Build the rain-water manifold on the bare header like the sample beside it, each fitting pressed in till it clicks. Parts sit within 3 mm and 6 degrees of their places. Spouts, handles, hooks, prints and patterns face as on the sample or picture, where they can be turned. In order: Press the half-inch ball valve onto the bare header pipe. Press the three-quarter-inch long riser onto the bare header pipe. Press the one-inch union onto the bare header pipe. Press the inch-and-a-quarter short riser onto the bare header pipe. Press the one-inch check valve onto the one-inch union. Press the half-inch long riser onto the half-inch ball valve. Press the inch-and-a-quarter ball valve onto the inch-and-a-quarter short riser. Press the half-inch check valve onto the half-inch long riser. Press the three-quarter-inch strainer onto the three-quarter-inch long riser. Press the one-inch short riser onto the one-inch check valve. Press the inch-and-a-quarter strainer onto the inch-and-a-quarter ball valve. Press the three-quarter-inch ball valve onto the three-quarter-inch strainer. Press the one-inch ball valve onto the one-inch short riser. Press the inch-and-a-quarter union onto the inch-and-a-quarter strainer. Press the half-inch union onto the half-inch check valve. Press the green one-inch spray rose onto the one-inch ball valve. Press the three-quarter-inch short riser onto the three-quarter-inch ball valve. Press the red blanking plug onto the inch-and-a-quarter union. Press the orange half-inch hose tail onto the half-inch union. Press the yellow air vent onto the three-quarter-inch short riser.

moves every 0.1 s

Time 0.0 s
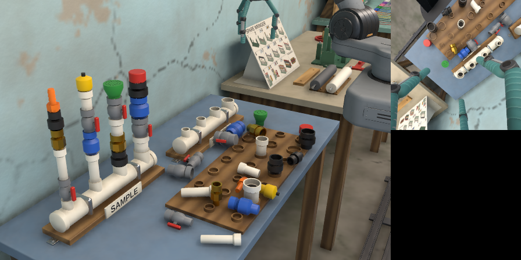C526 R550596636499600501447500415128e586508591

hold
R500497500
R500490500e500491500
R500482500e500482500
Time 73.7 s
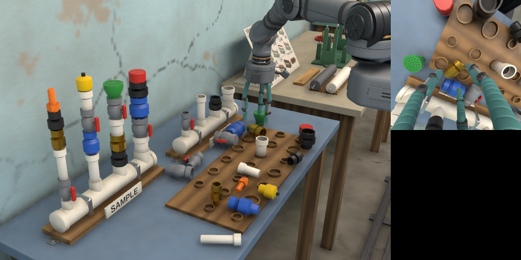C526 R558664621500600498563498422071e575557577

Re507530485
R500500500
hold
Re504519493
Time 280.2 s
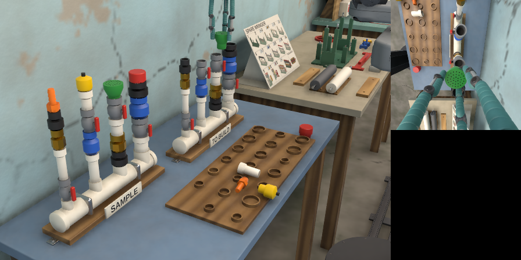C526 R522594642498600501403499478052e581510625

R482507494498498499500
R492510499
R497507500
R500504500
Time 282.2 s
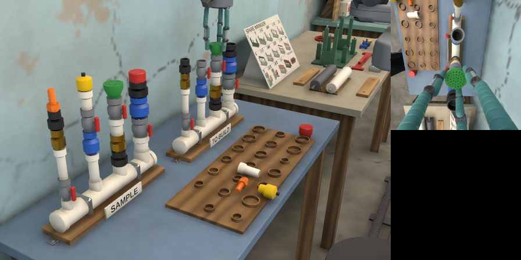C526 R519603641497600499403497477051e576517625

R500498501
R500497500
hold
hold
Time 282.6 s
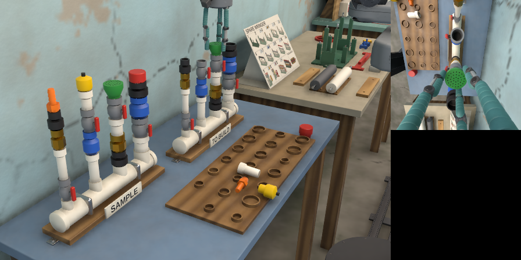C526 R519603641498600499403498477051e576517625

R501497500501500499514
hold
R501498500500499500500
hold
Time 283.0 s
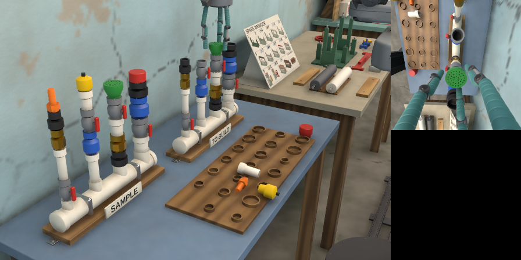C526 R519602641498600500403498476066e576517625

hold
hold
R500499500
R500494500
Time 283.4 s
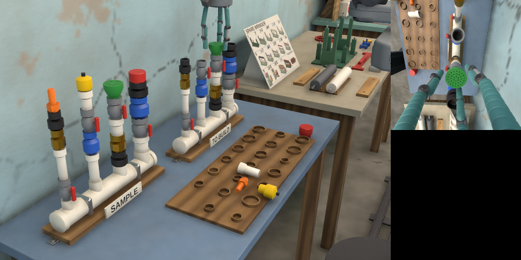C526 R519602641498600500403498476066e576517625

R501489499500501500500
R502484493501504500500
R504483484502507499500
R507491471503511498500
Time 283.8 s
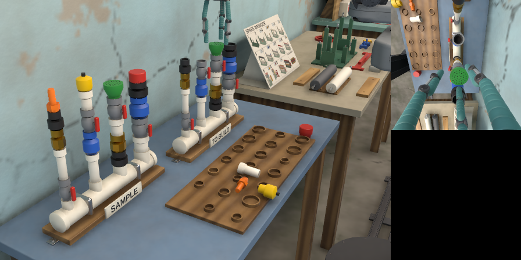C526 R520596636499600502401499484066e577513622

R509502461503514497484
R511512455504514497500
R512518454504513496500
R512523454504511496500
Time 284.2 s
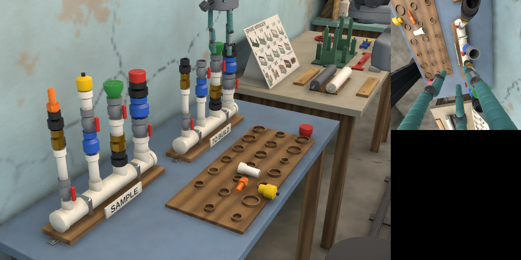C526 R524601617505600506400504505050e577510609

R511526455504509497500
R512528455504507497500
R512530456504506498500
R511532457505506499500
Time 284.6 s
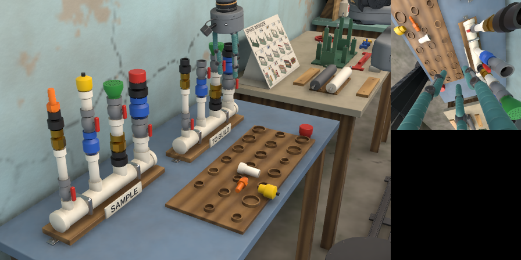C526 R528614597509599512402508516050e574513595

R510533459505506499500
R509534460504506500500
R509536461504505501500
R509537462504505502500
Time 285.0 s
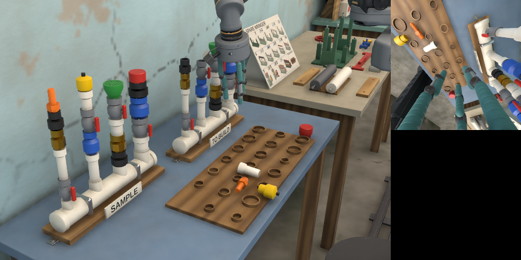C526 R532630579511598518403507524050e570521580

R509538462503506503500
R508539463503507504500
R508540465503508505500
R507541467502508506500
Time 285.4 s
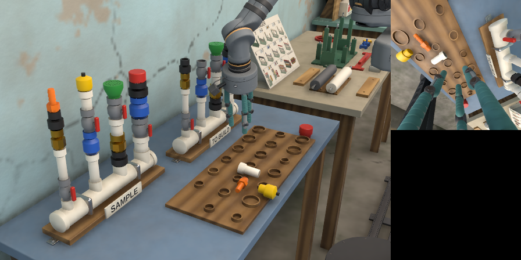C526 R535647563508597521407500536050e568532565

R507542469501509507500
R506541474500509506500
R504537480500508506500
R502527488500505504500
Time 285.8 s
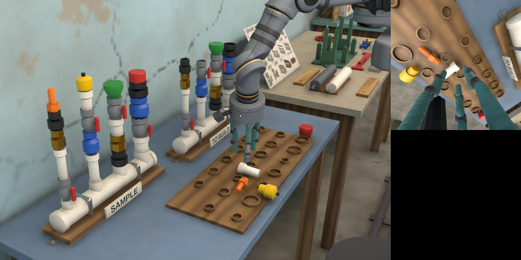C526 R537664553503597522412492547050e569546555

R501516495499503502500
R500507499
hold
hold
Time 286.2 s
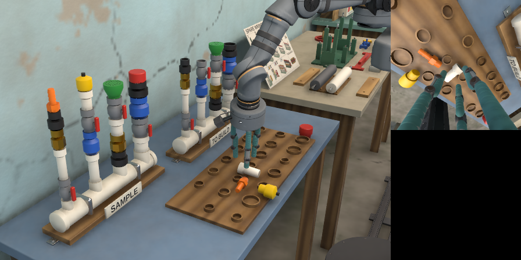C526 R537667552503598522413492548050e569550553

R500500500
hold
R500504501
R500509502
R500515504500500501500
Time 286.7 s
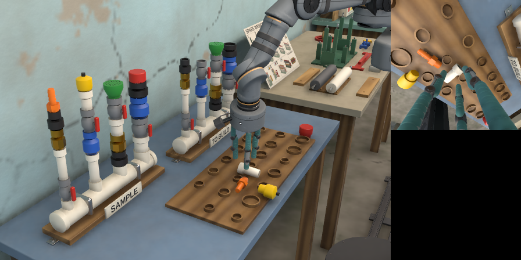C526 R537669553503598521413492548050e568551554

R501520505
R501520505
R500517504
R500510502
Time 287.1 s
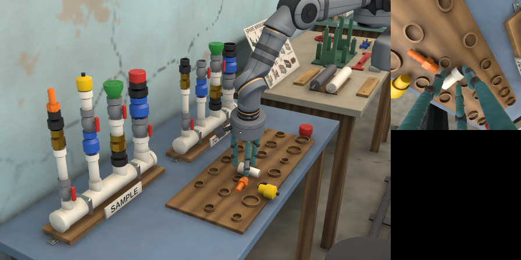C526 R538677555502598522413491548050e568558554

R500504500500499500460
R500502500500499500460
R500502501500500500460
R500501501500500500460
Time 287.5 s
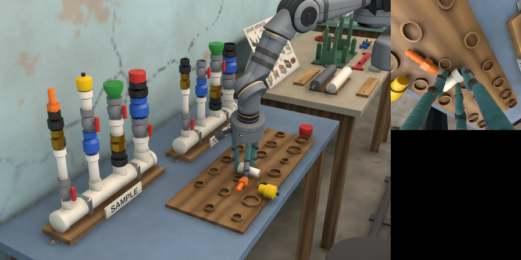C526 R538679555502598522413491548037e568559555

R500500500500500500463
hold
hold
hold
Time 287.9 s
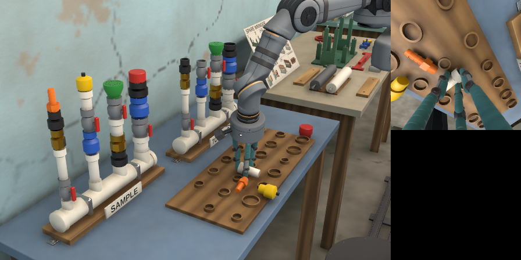C526 R538678555502598522413491548031e568559555

R500500500
R500497500
R500491500
R500480500
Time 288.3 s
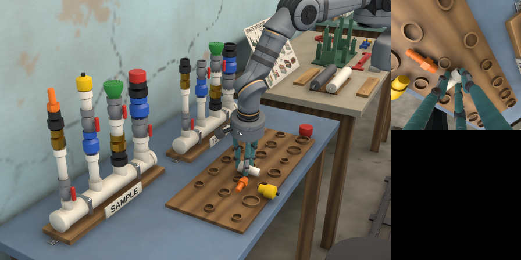C526 R538677555502598522413491548031e568557555

R500472500
R500472501
R500478501
R500488500
